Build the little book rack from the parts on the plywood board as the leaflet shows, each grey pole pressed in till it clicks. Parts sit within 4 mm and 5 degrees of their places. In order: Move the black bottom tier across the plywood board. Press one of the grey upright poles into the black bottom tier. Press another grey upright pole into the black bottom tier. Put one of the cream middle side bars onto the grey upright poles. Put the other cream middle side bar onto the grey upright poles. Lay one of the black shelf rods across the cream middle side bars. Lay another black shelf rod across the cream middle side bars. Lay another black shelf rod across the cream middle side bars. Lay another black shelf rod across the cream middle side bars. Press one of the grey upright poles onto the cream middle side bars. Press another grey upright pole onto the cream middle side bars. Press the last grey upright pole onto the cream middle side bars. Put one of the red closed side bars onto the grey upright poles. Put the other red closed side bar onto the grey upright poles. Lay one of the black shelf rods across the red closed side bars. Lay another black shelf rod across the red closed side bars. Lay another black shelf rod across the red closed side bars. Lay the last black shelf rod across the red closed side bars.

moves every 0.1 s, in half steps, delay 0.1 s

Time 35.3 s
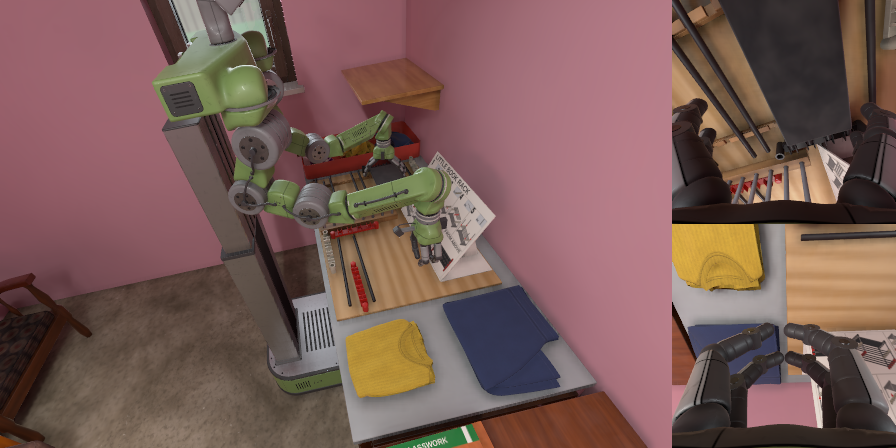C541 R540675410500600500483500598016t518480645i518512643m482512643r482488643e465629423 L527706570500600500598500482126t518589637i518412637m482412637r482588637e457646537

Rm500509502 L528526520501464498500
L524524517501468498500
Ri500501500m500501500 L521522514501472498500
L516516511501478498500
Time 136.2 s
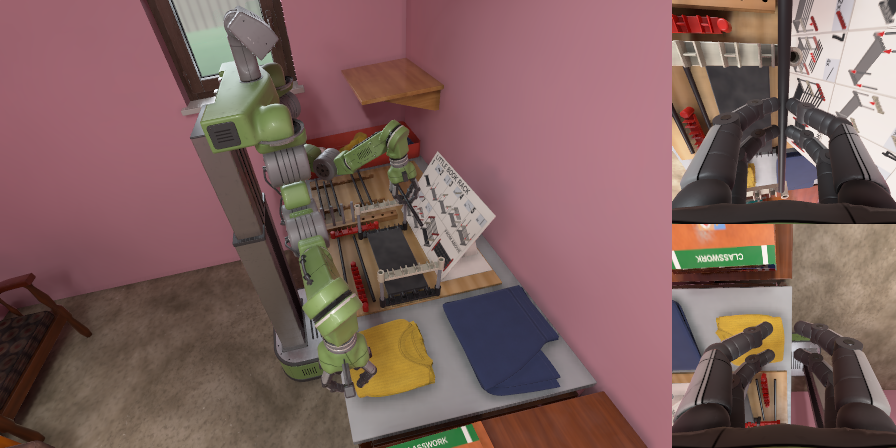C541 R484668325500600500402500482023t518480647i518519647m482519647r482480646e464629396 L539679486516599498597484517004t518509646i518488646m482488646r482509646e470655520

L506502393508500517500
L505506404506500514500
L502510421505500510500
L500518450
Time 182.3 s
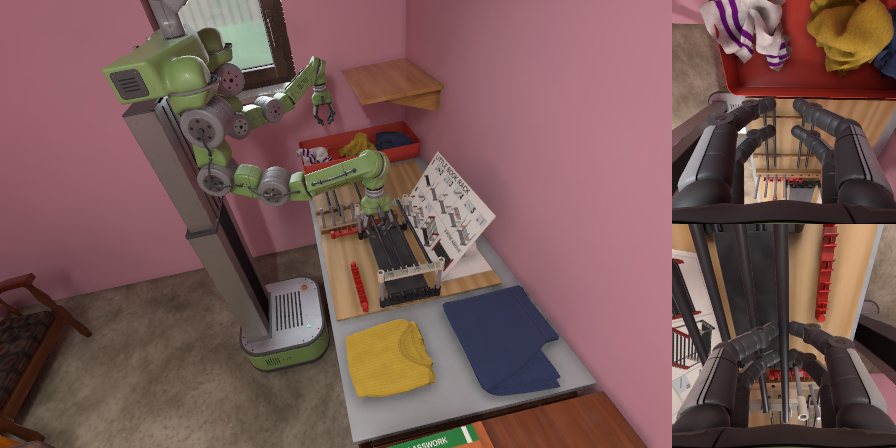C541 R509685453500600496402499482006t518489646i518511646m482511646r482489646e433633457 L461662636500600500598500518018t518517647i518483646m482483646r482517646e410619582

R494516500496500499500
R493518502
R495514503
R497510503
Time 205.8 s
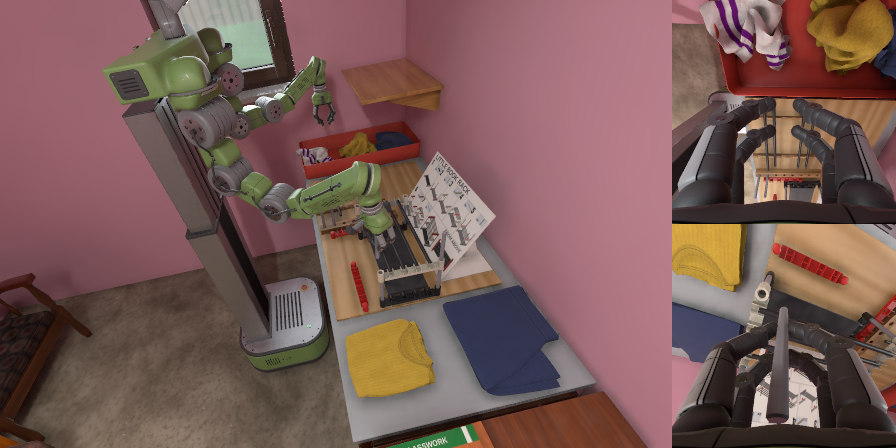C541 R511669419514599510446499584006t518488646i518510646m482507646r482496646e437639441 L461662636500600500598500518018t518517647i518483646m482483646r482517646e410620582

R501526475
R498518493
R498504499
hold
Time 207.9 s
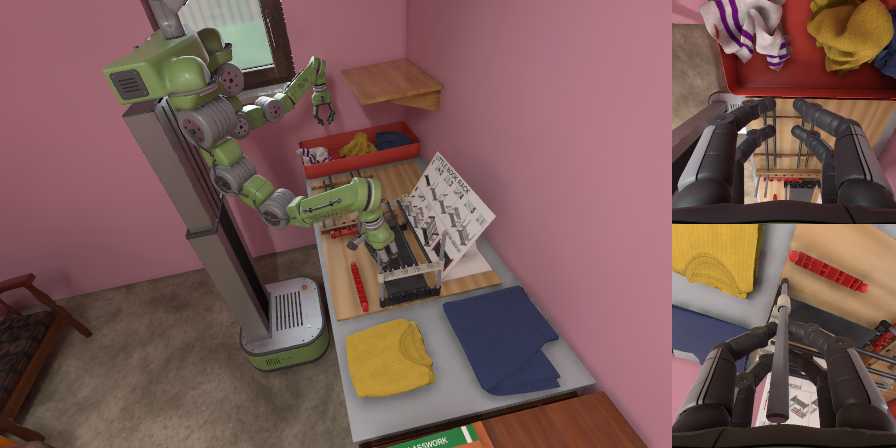C541 R511676413517598507447503585006t518488646i518510646m482507646r482496646e436642440 L461662636500600500598500518018t518517647i518483646m482483646r482517646e410620582

R498516499
R498514499
R498508499
hold
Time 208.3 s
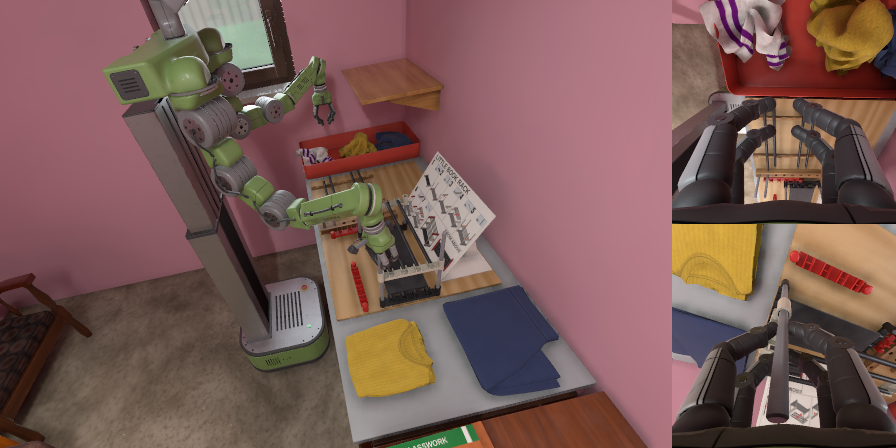C541 R511679413517598507447503585006t518488646i518510646m482507646r482496646e436644440 L462662636500600500598500518018t518517647i518483646m482483646r482517646e410620582

hold
R498500499t500507498i500491497m500490496r500509496
R498502499t500501500i500499500m500499500r500501500
R498504499t500499500i500501500m500501500r500499500
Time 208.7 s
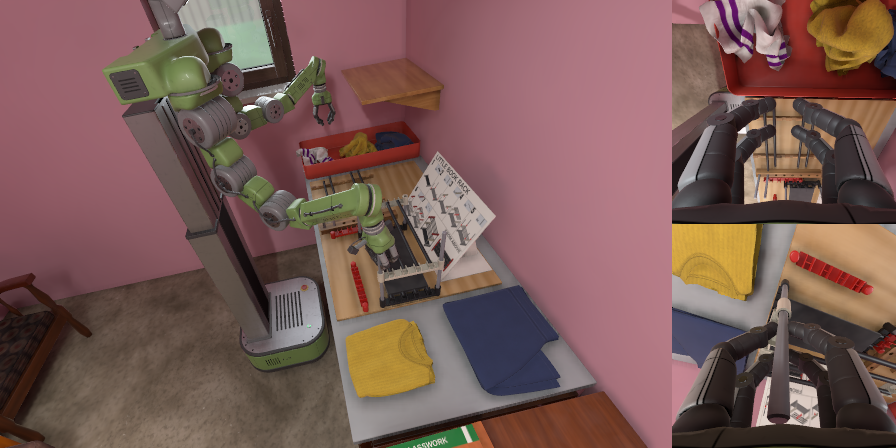C541 R511679413517598507447503585007t518488646i518511646m482507646r482496646e436644440 L461662636500600500598500518018t518517647i518483646m482483646r482517646e410620582

R498508499t500498500i500501500m500502500r500499500
R498510499t500498499i500502499m500502499r500498499
R498512499t500497499i500503499m500502499r500498499
R498514499t500493500i500507500m500509500r500489500
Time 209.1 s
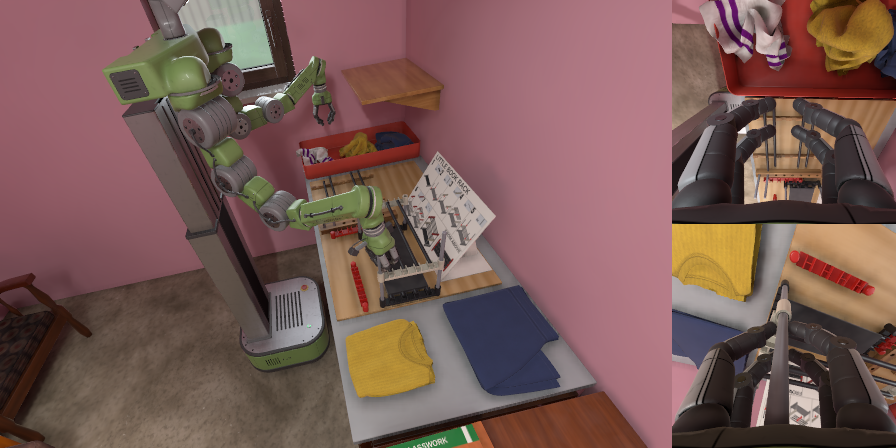C541 R511681413517598507447503585012t518485646i518513646m482510646r482494646e435645440 L462662636500600500598500518018t518517647i518483646m482483646r482517646e410620582

R498514499t500495501i500506501r500488501
R496516501t500498501m500507501r500489501
R496520501
R498526499m500502500
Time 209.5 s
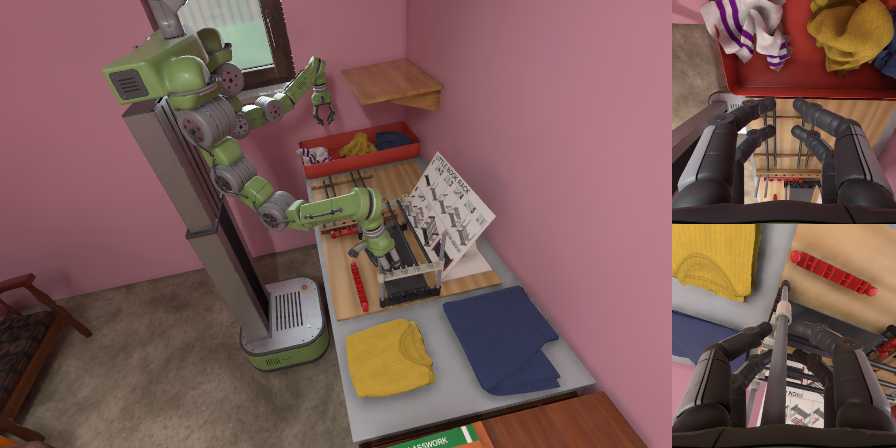C541 R511683413517598506447504585023t518480647i518519646m482518646r482482647e435645441 L461662636500600500598500518018t518517647i518483646m482483646r482517646e410620582

R498532499
R498538499
R496542499
hold
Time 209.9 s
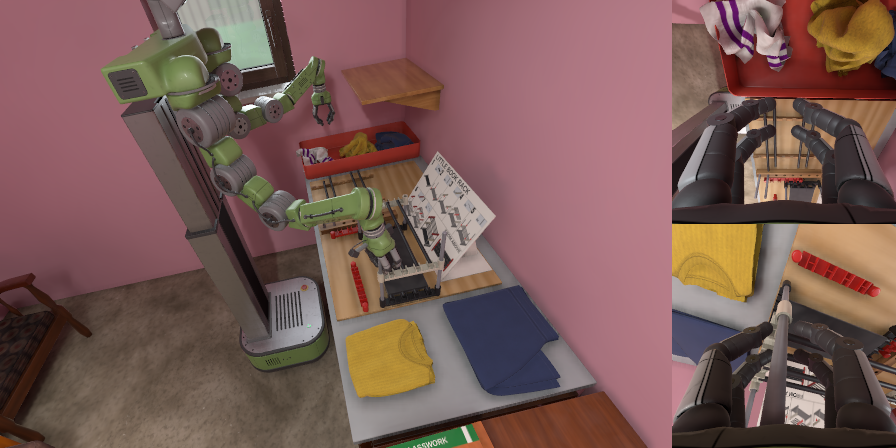C541 R512683413517598505447505585022t518481647i518519646m482519646r482481647e435645441 L461663637500600500598500518018t518517647i518483646m482483646r482517646e410620582

hold
hold
hold
R498488501504500501500
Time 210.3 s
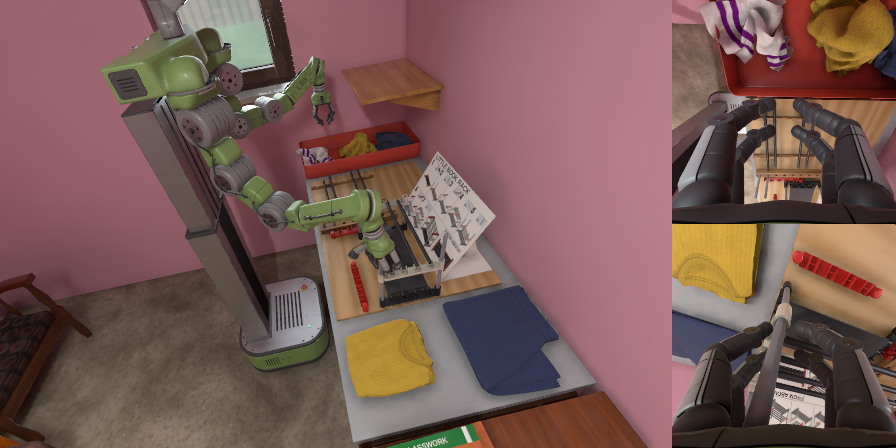C541 R512685413518598505448506585022t518481647i518519646m482519646r482481647e435646441 L461662636500600500598500518018t518517647i518483646m482483646r482517646e410620582

R499448502502500501500
R508424502
R512426510
R529448531
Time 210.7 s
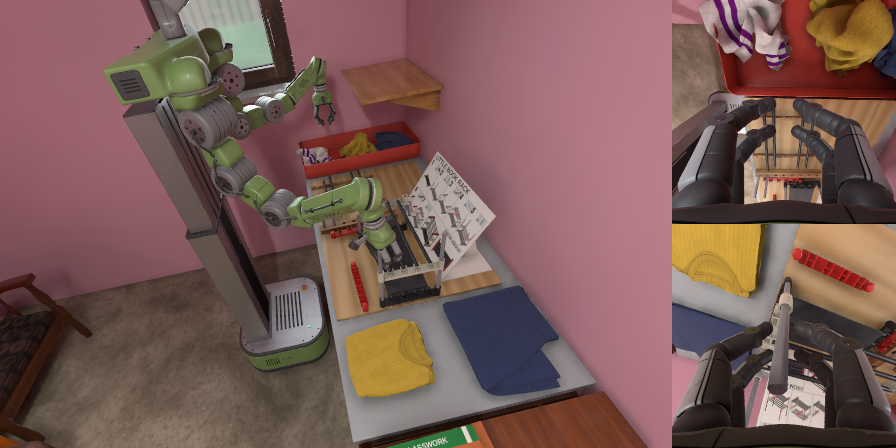C541 R513675413518598505448505585022t518481647i518519646m482519646r482481647e436643441 L462662636500600500598500518018t518517647i518483646m482483646r482517646e410620582

R547470555
R552488579
R546498594502500501500
R523504602
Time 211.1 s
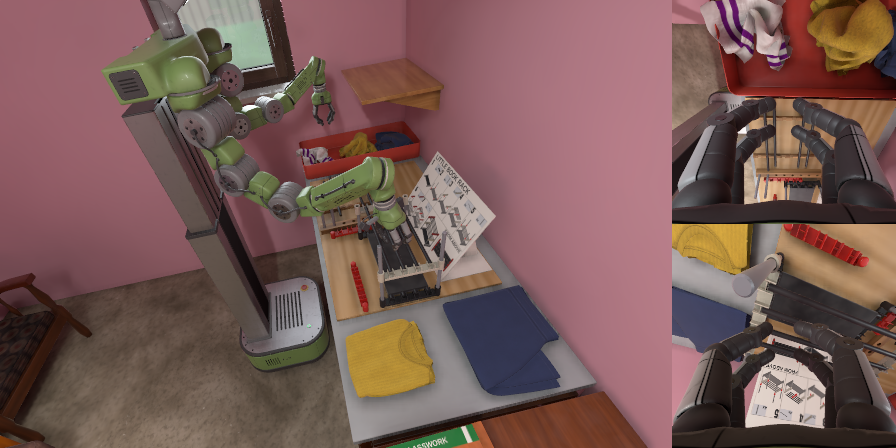C541 R522669426517598505447505585022t518481647i518519646m482519646r482481647e443639443 L461662636500600500598500518018t518517647i518483646m482483646r482517646e410620582

R499506606502498501500
R474508607502498501500
R458510604
R445512597
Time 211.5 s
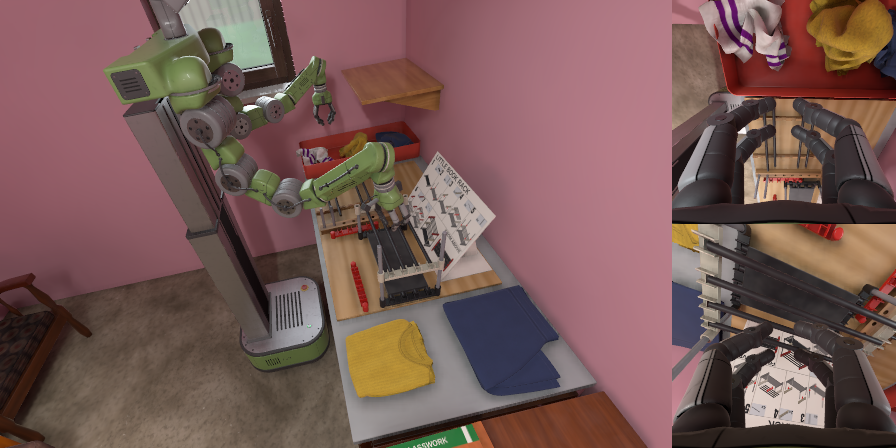C541 R521671448516598506447504585022t518481647i518519646m482519646r482481647e442641451 L462662636500600500598500518018t518517647i518483646m482483646r482517646e410620582

R440512593504498501500
R435516590
R432518585
R428516583
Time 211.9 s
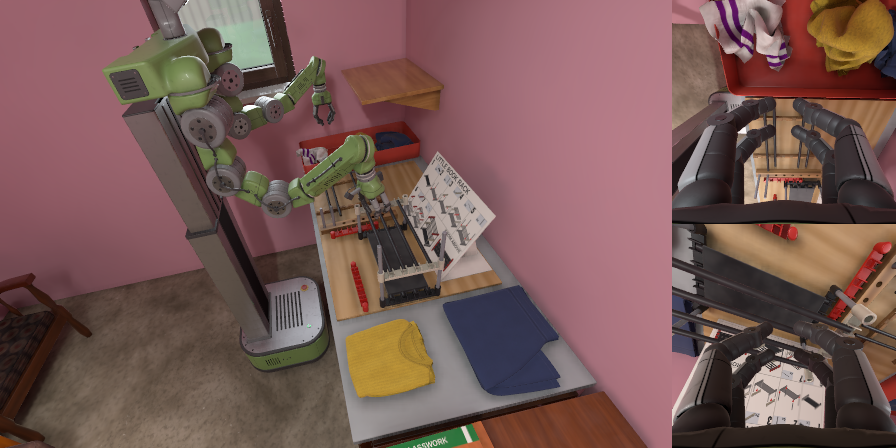C541 R510673466517598507446503584022t518481647i518519646m482519646r482481647e431647458 L461662636500600500598500518018t518517647i518483646m482483646r482517646e410620582

R429516582
R429518582503500503500
R428520583
R429524582
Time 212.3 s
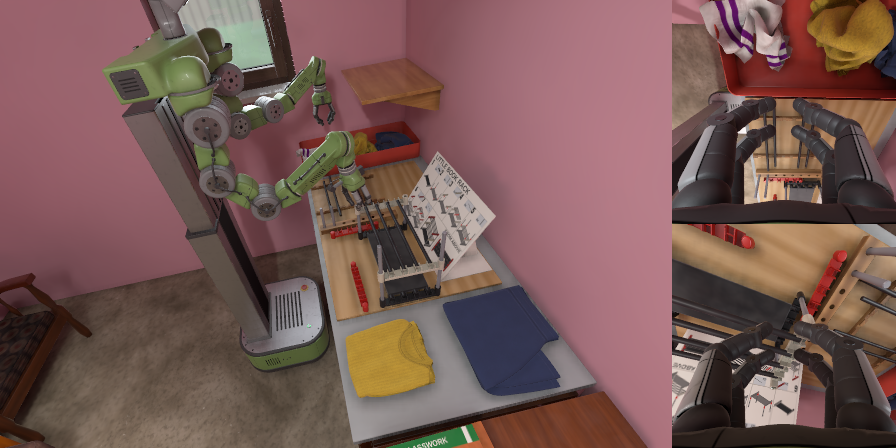C541 R494678485516598508447502585022t518481647i518519646m482519646r482481647e419651462 L461662636500600500598500518018t518517647i518483646m482483646r482517646e410620582

R429526580502498501500
R431528580504498501500
R432532576
R441536566
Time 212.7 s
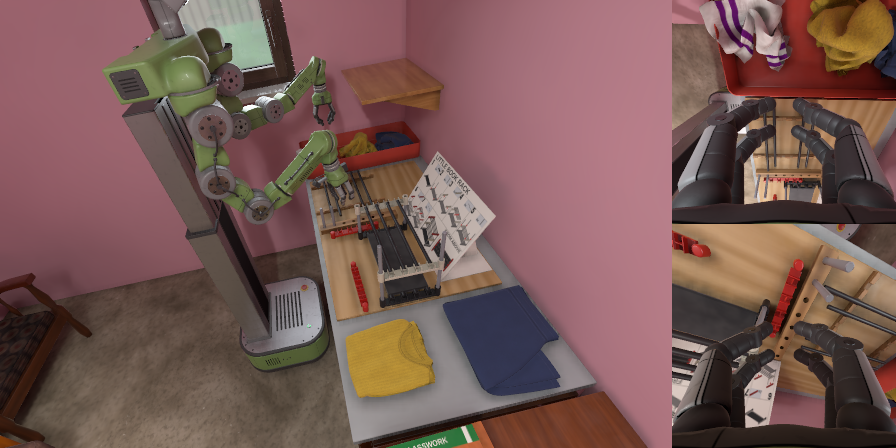C541 R479683503516598509446501584022t518481647i518519646m482519646r482481647e410654462 L461663636500600500598500518018t518517647i518483646m482483646r482517646e410620582

R451540557
R467538536
R480534519
R491520508
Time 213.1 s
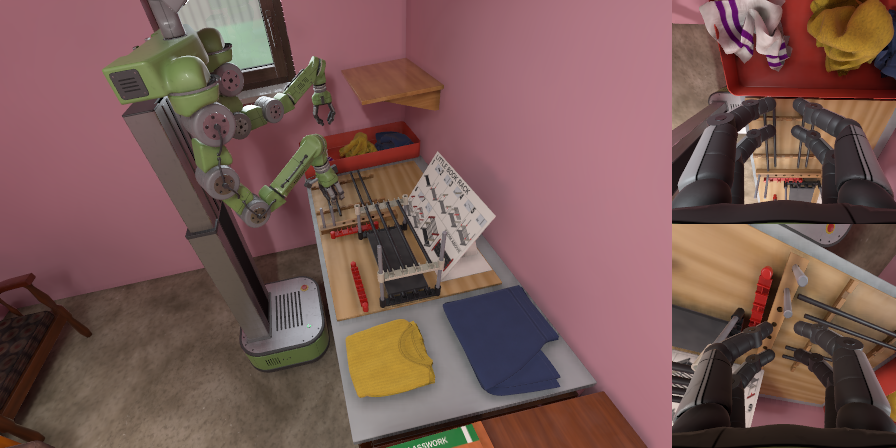C541 R470691513515598509446501584022t518481647i518519646m482519646r482481647e406657461 L461663636500600500598500518018t518517647i518483646m482483646r482517646e410620582

hold
R499500498502500501500
hold
hold
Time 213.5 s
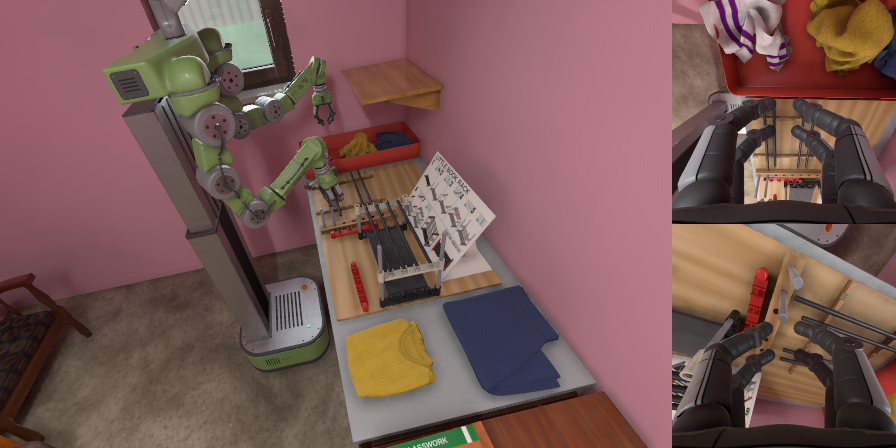C541 R470693514515598510446500584022t518481647i518519646m482519646r482481647e405658461 L461663636500600500598500518018t518517647i518483646m482483646r482517646e410620582

hold
hold
R499500496
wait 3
R497520497
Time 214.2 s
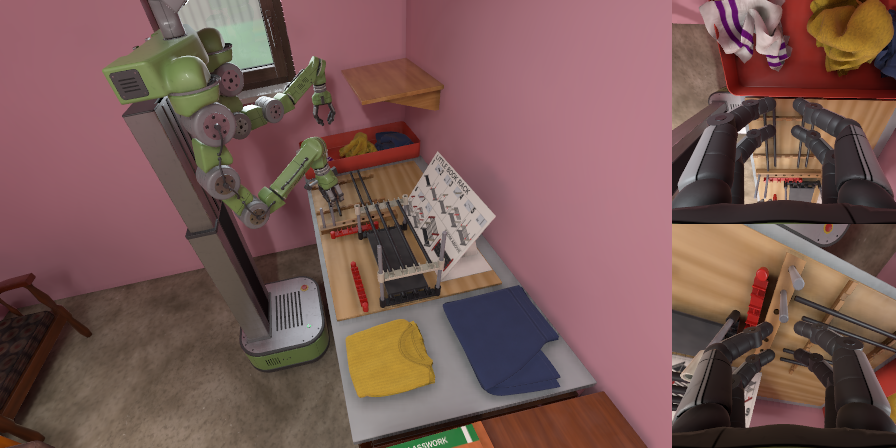C541 R470693514515598510446500584022t518481647i518519646m482519646r482481647e405658461 L461663636500600500598500518018t518517647i518483646m482483646r482517646e410620582

R497544497
R497566497500498500500
R499578498
R499580498
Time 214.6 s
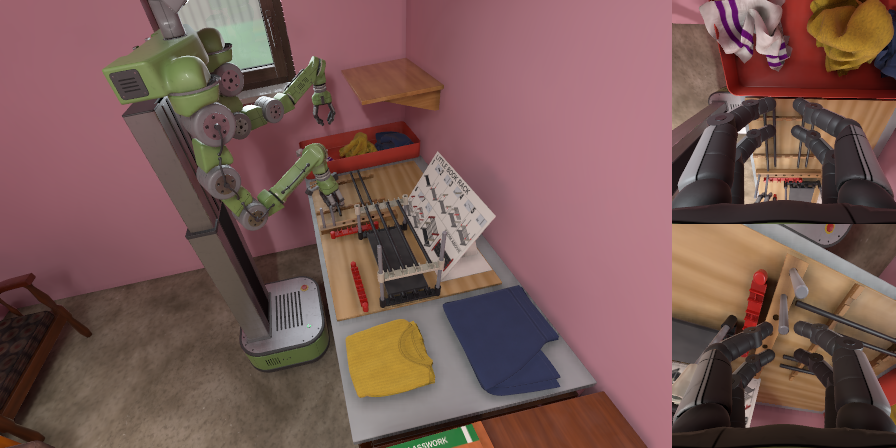C541 R470699514515598510446500584022t518481647i518519646m482519646r482481647e403659459 L461663636500600500598500518018t518517647i518483646m482483646r482517646e410620582

R499572498
R499556498
R499540498
R499520498
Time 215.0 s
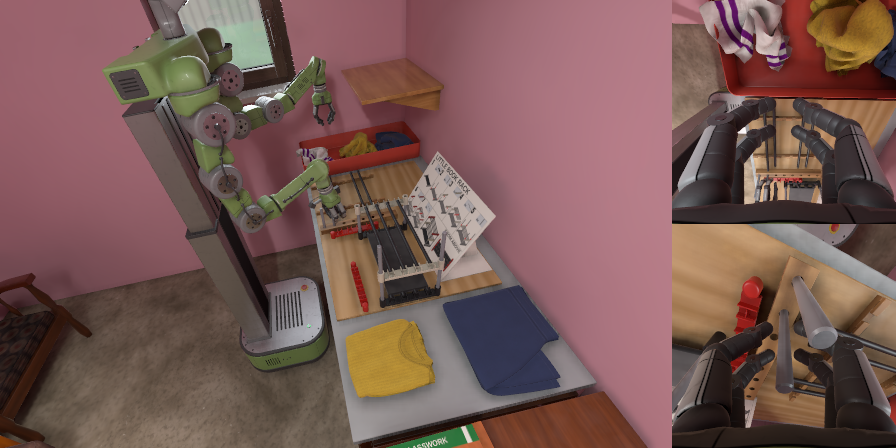C541 R470717513514599509445500584022t518481647i518519646m482519646r482481647e402660458 L461663636500600500598500518018t518517647i518483646m482483646r482517646e410620582

hold
hold
hold
Rt500505500i500495500m500496500r500505500
hold
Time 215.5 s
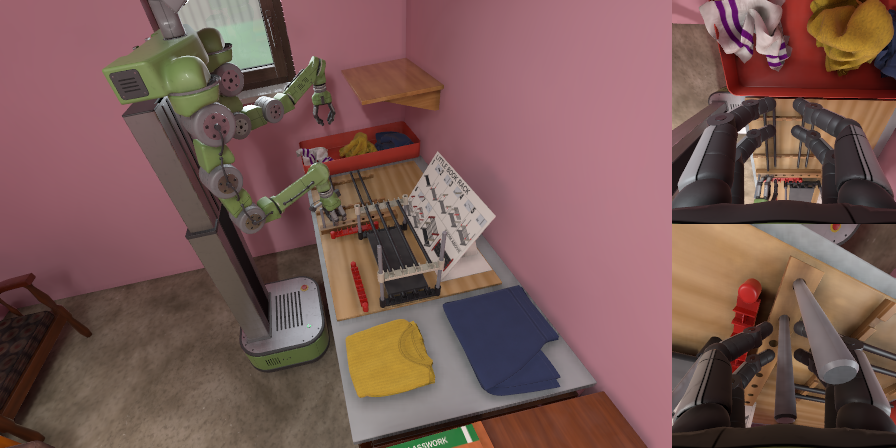C541 R470719513515598510445500584022t518481647i518519646m482519646r482481647e401660458 L461663636500600500598500518018t518517647i518483646m482483646r482517646e410620582

Rt500505500i500495500m500496500r500505500
Rt500505500i500495500m500495500r500505500
Rt500505500i500495500r500505500
Rt500505500i500495500m500495500r500505500
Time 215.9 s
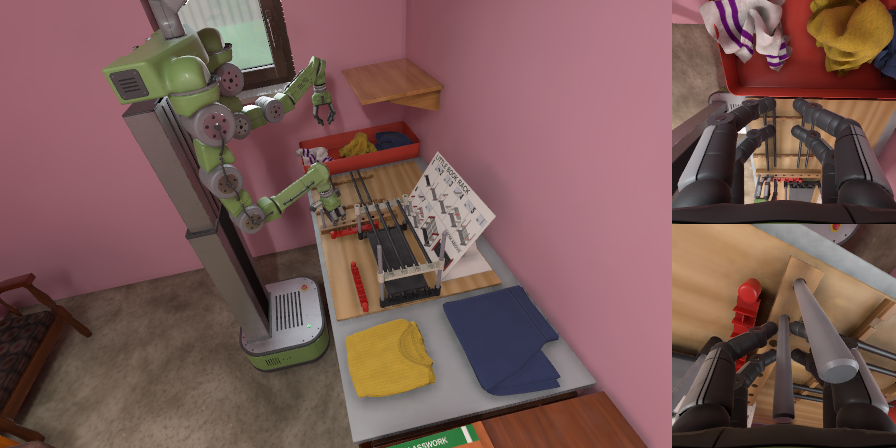C541 R470719513515598510445500584011t518487647i518514647m482515646r482486647e401660458 L461663636500600500598500518018t518517647i518483646m482483646r482517646e410620582

Rt500500499i500500499m500495500r500505500
Ri500500499m500495500r500505500
Rm500495500r500505500
Rm500495500r500504500
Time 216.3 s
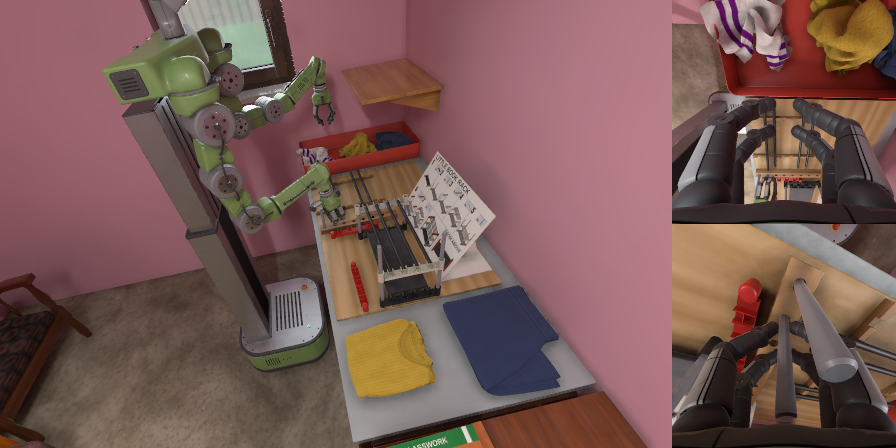C541 R470719513515598510445500584011t518487647i518514647m482509647r482492647e401660458 L461663636500600500598500518018t518517647i518483646m482483646r482517646e410620582

Rt500504499i500494498m500496498r500505498
Rt500509497i500487495m500489494r500512494
Rt500513494i500480491m500483490r500519489
Rt500513494m500482490
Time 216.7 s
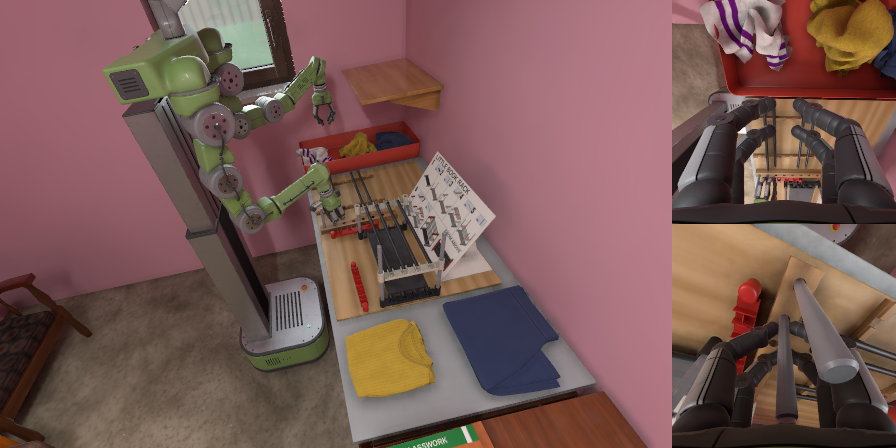C541 R470719513515598510445500584009t518488646i518513646m482507647r482494647e401660458 L461663636500600500598500518018t518517647i518483646m482483646r482517646e410620582

R498488499t500513494i500481491r500518490
R499468498r500518490
R503442497
R507420496
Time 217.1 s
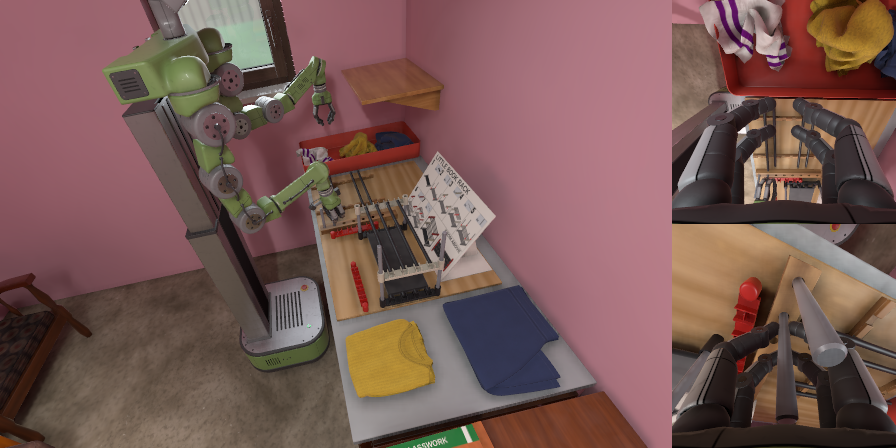C541 R470718514515598510445500584007t518489646i518512646m482506645r482495646e401660458 L461663636500600500598500518018t518517647i518483646m482483646r482517646e410620582

R522408496
R540406493
R557412491
R567420490
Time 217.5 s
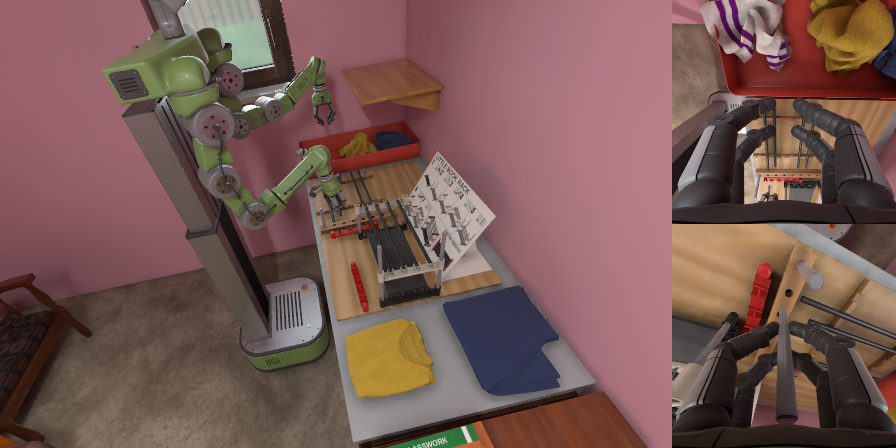C541 R473701513515598510445500584007t518489646i518512646m482506645r482495646e406658461 L461662636500600500598500518018t518517647i518483646m482483646r482517646e410620582

R576426489
R581430488
R585436487
R587444486498502499500
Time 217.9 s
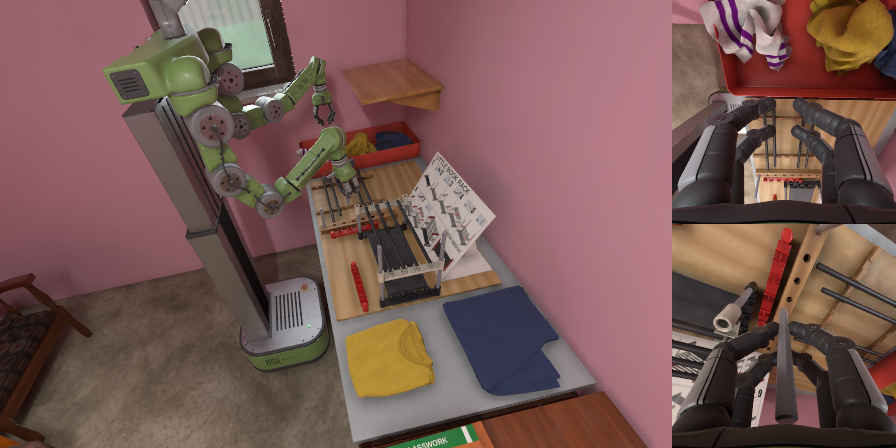C541 R490683511515598510445500584007t518489646i518512646m482506645r482495646e420653469 L462663636500600500598500518018t518517647i518483646m482483646r482517646e410620582

R592452485
R598460486
R601468483
R601476483
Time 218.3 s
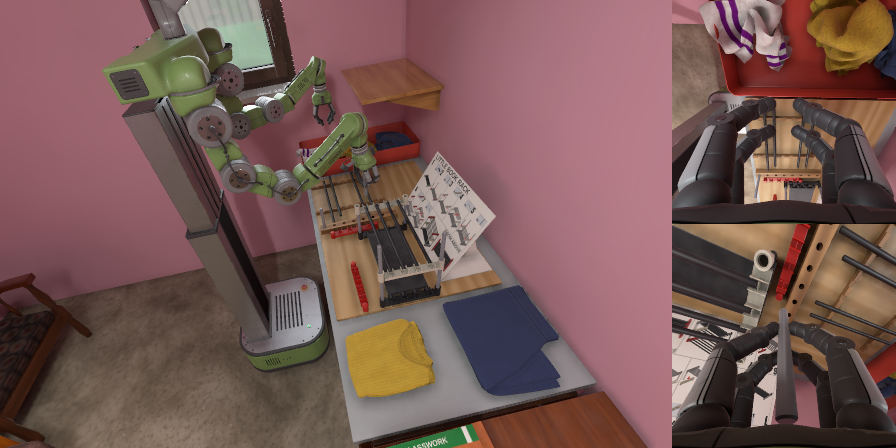C541 R509673509514599509446500584007t518489646i518512646m482506645r482495646e437645474 L461662636500600500598500518018t518517647i518483646m482483646r482517646e410620582

R601482483
R600486485
R592494485
R577504487
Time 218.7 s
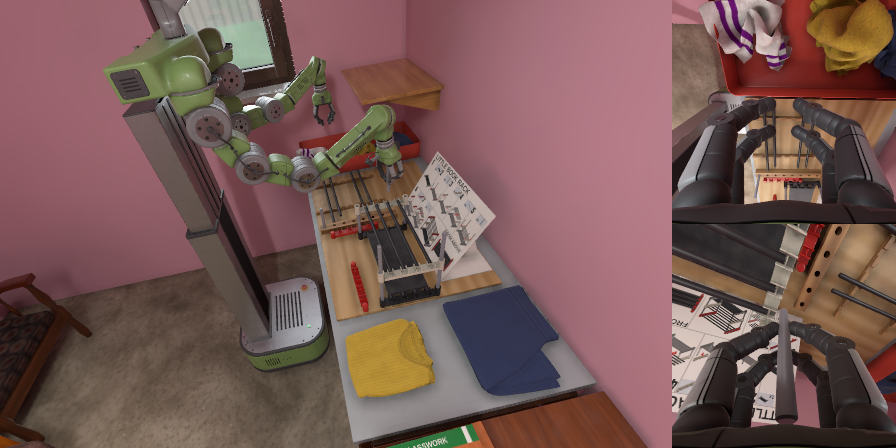C541 R528670506514599509446500584007t518489646i518512646m482506645r482495646e454635476 L462663636500600500598500518018t518517647i518483646m482483646r482517646e410620582

R555514491
R531524494
R511524499
R500514500
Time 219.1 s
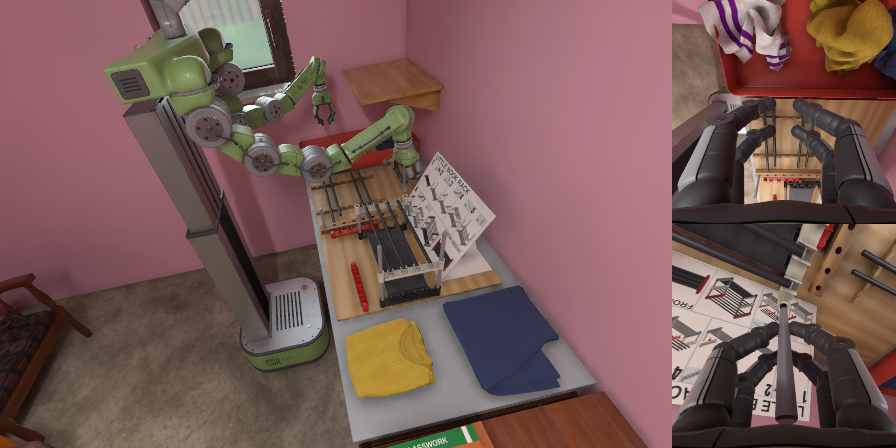C541 R543671504514599509446500584007t518489646i518512646m482506645r482495646e463629476 L462663636500600500598500518018t518517647i518483646m482483646r482517646e410620582

R496502499
hold
hold
R496506499501502502500
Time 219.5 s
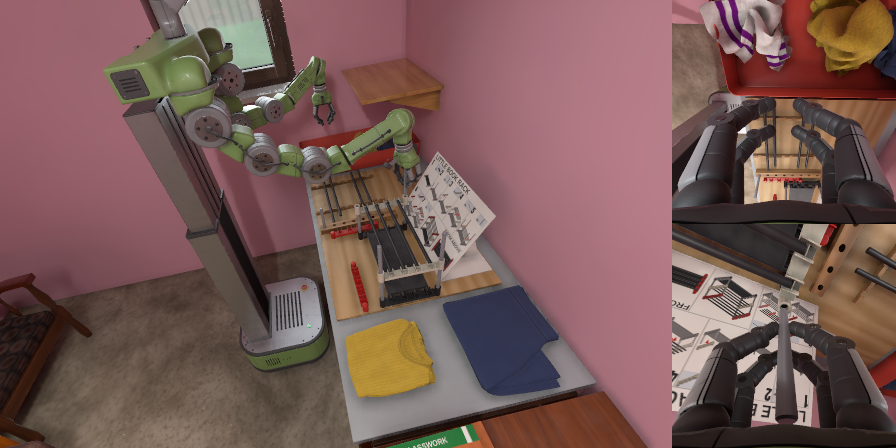C541 R544674504515599509446500584007t518489646i518512646m482506645r482495646e463629476 L461663636500600500598500518018t518517647i518483646m482483646r482517646e410620582

R496512499
R497516497
R497516497502500501500
R497518497
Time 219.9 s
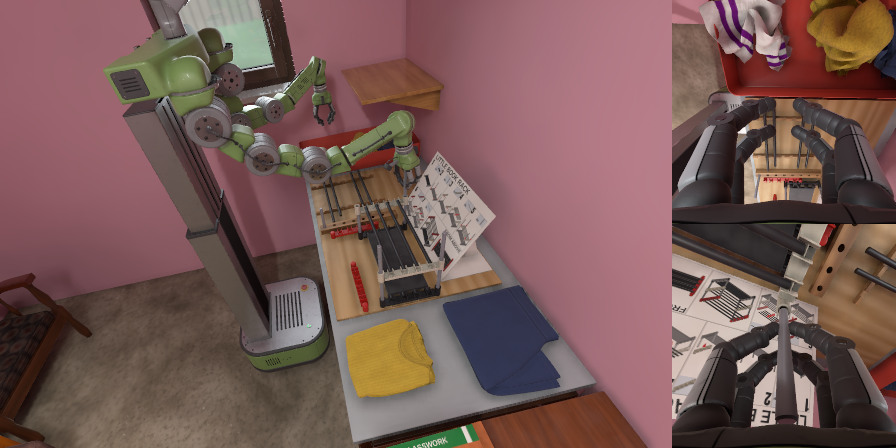C541 R544676504514599509447499585007t518489646i518512646m482506645r482495646e463630476 L462663636500600500598500518018t518517647i518483646m482483646r482517646e410620582

R497514497
R497508497
hold
hold
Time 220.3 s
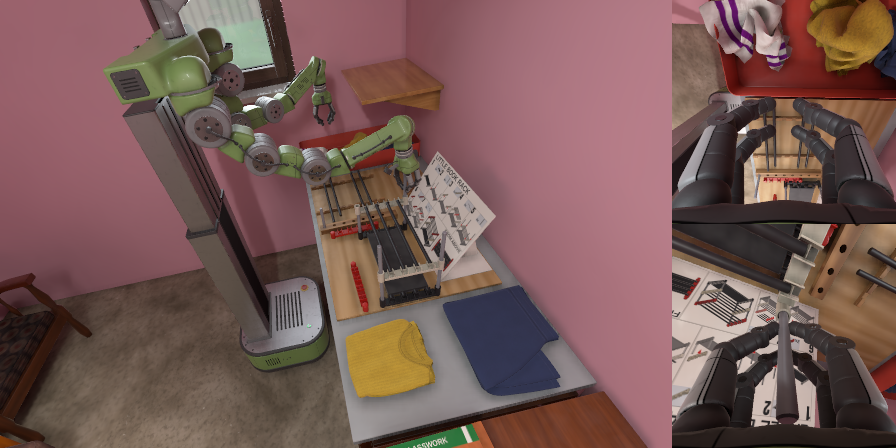C541 R544679504513599510447499584007t518489646i518512646m482506645r482495646e462630476 L461663636500600500598500518018t518517647i518483646m482483646r482517646e410620582

hold
R498500499t500507497i500490496m500491496r500509495
R499502498t500501500i500499500m500499500r500501500
R497502497t500499500i500501500m500501500r500499500
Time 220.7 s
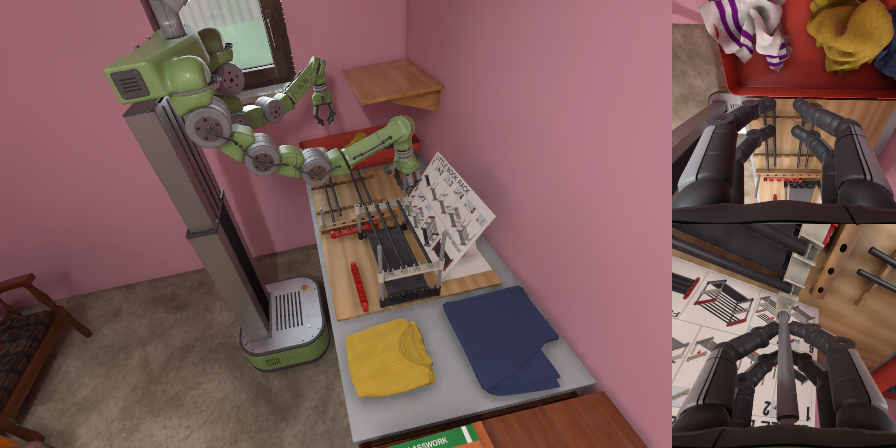C541 R544680504513599510447499585007t518489646i518512646m482506646r482495646e462630476 L461663636500600500598500518018t518517647i518483646m482483646r482517646e410620582

R497504497t500498500i500501500m500502500r500499500
R496510499t500498499i500502499m500502499r500498499
R498514499t500497500i500502500m500502500r500498500
R499514498t500493500i500507500m500510500r500489500
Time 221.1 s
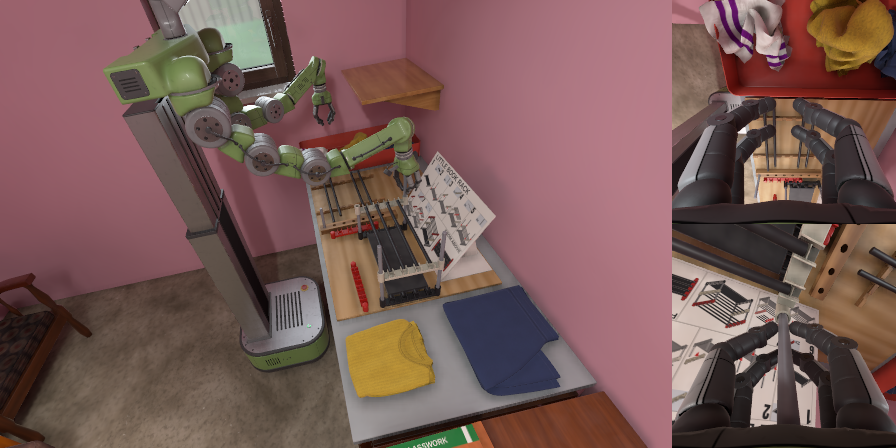C541 R543681504513599510447498585012t518486646i518514646m482509646r482493646e462631476 L461663636500600500598500518018t518517647i518483646m482483646r482517646e410620582

R499514498i500505501m500510501r500489501
R497514497t500497500i500503500r500491500
R497518497i500501500r500495500
R495524496m500502500
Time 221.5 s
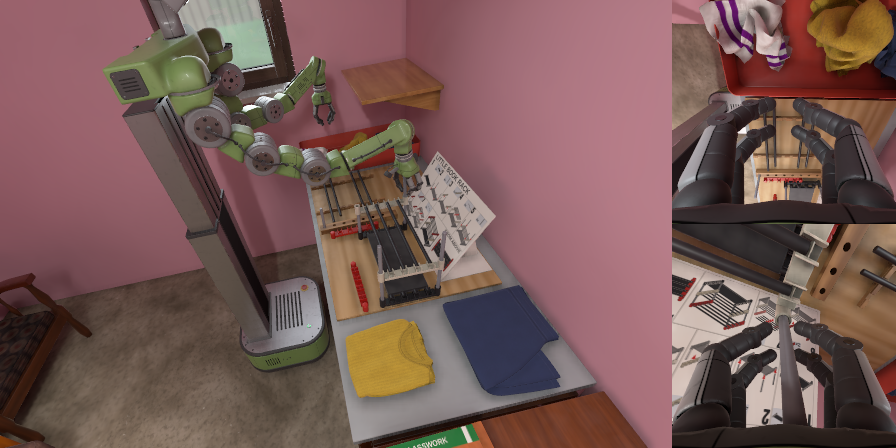C541 R544683504514599510447499585023t518480646i518519647m482518646r482482646e462631476 L461662636500600500598500518018t518517647i518483646m482483646r482517646e410620582

R495530496
R495536496m500501500
R495540495
R493540494
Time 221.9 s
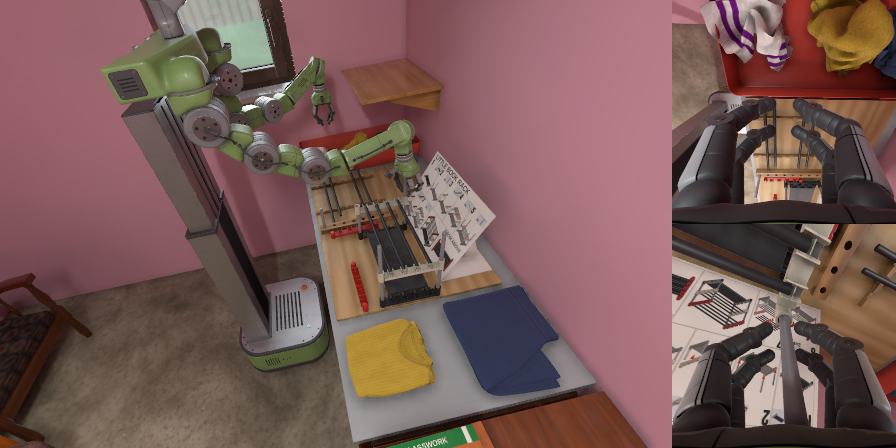C541 R544683505514599510447499584023t518481646i518519647m482519646r482481646e463630476 L461662636500600500598500518018t518517647i518483646m482483646r482517646e410620582

R496526499
hold
hold
R497484497
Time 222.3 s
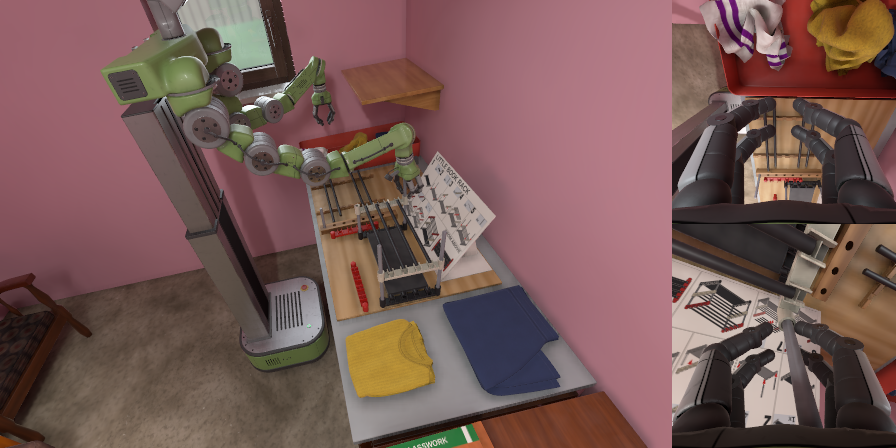C541 R544685504513598512446497584023t518481646i518519647m482519646r482481646e463631475 L461662636500600500598500518018t518517647i518483646m482483646r482517646e410620582

R499442496500500500500
R504402499
R499388498
R494388498
